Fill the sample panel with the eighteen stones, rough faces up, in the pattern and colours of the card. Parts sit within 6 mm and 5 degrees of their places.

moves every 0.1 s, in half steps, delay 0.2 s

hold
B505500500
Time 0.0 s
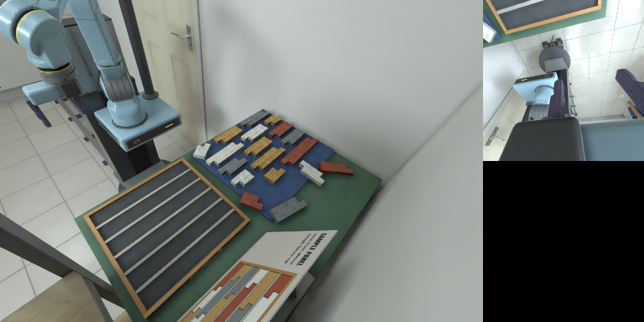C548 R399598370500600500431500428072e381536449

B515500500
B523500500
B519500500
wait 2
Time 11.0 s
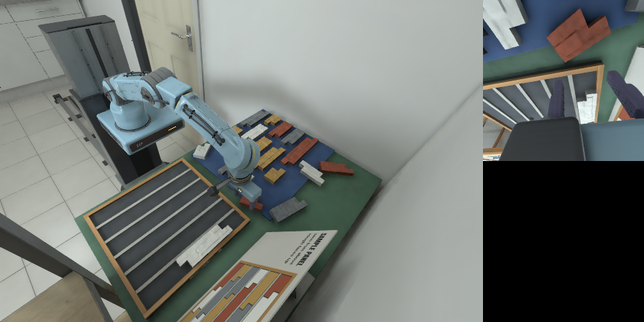C548 R512660356501600500572500431060e448593404

R578500594
R577502593
R568506584
R559516571
R540524547
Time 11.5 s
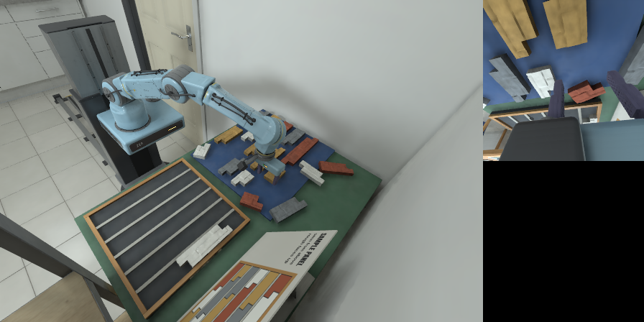C548 R533661381500600500573500431060e461599418

R517528522
R505520506
R501512501
hold
hold
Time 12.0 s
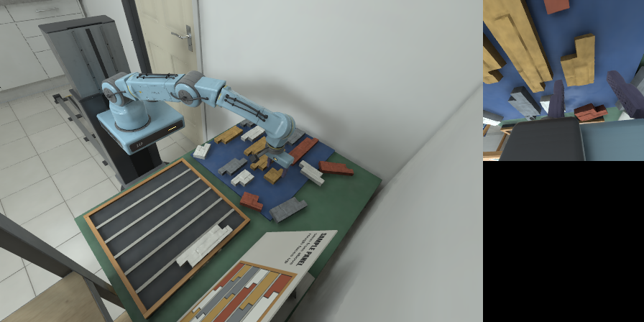C548 R540666390500600500573500431060e465605421

hold
hold
R499512501501498501500
R497522503
R497528503499498501500
R499524501
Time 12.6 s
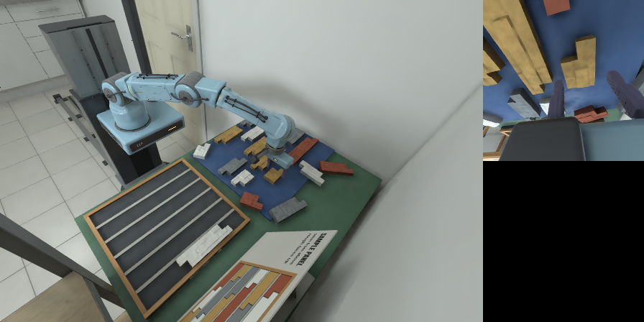C548 R539668390500600501573501432060e465606421

R500518500
R501510499
R500504500
hold
hold
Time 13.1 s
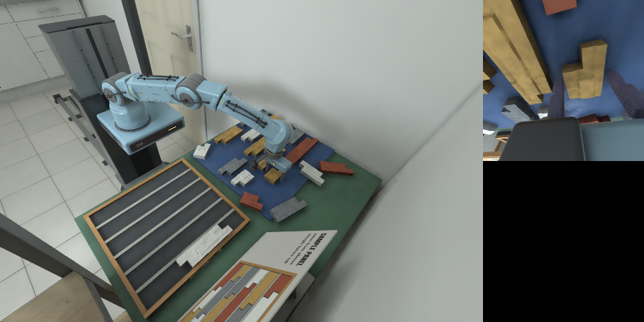C548 R539673390500600500574500432060e465607421

hold
R500500500500500500483
hold
hold
hold
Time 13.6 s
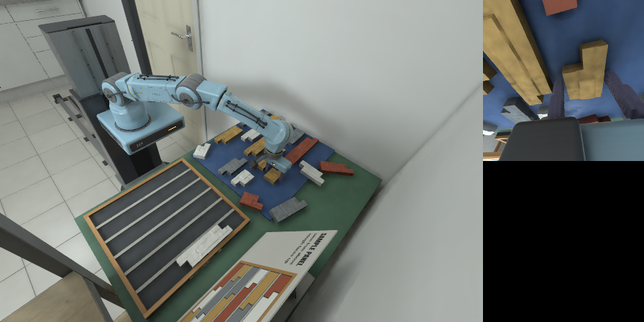C548 R539673390500600500574500433049e465606421

hold
hold
R500490500500500500490
R500476500
R494458497500512500500
R483442496501532499500
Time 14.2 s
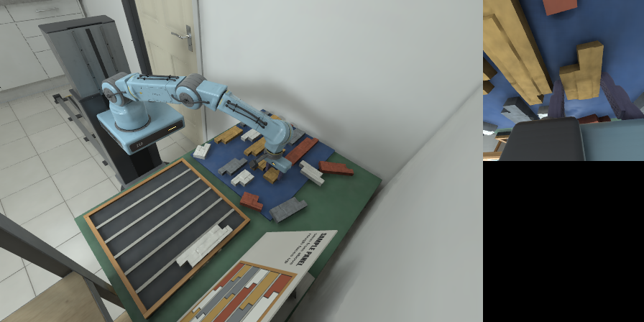C548 R539672390499600500574500432049e465606421

R465442491501554499500
R444458486500572500500
R431480484500580500500
R427492483500580500500
R430498483500580500500
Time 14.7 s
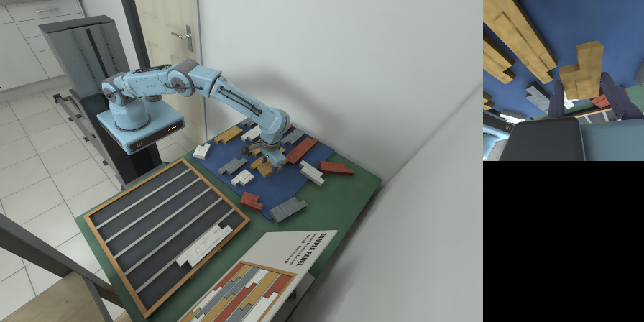C548 R530660388500600500537500407049e457587421

R433500483500582500500e474450519
R436498486500582500500e478456520
R437498487501580501500
R437500484501580501500
R437500484499582501500
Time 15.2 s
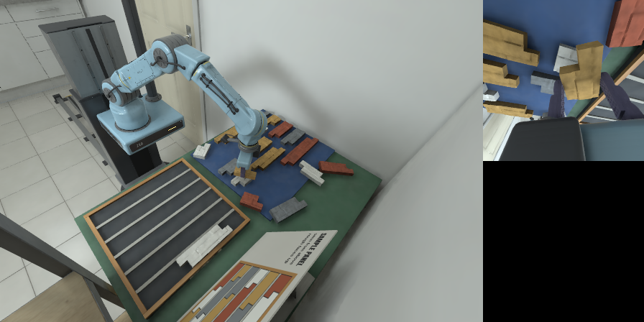C548 R512659383501600500462500408049e449573425

R438500486499582501500
R438500486500582500500
R438500483500580500500
R434500484500582500500
R433500486500582500500
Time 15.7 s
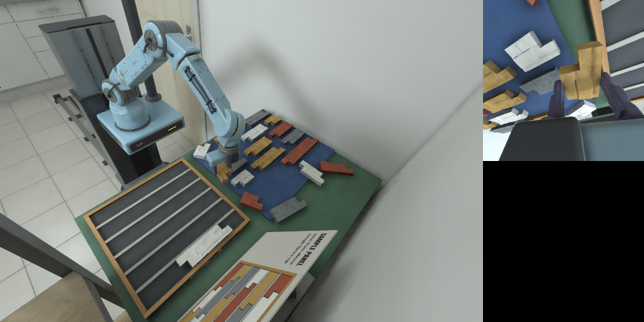C548 R495659379501600500408500460049e444566429

R431498484501580501500
R429500481501582501500
R426502481500582500500
R427506483500574500500
R438514486500562500500e504502504
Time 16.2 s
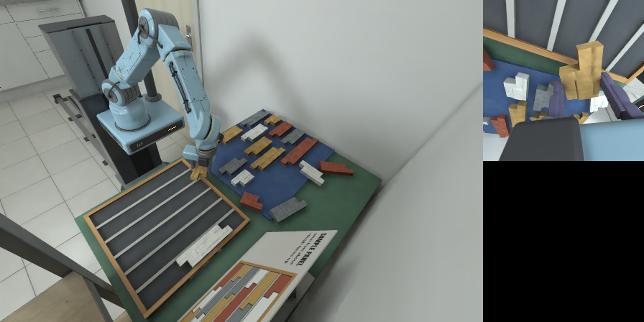C548 R476660374500600500407500536049e441562432

R458524490500542503500e510510499
R480526496500520503500e510512493
R492520497e507508493
R497512500e504504496
Re501502499
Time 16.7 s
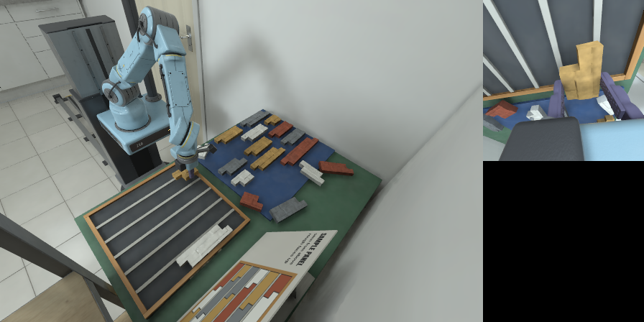C548 R464664371499600500429500570049e442563432

hold
hold
hold
R500504500501500499500
R500508500
R500516500500500497500
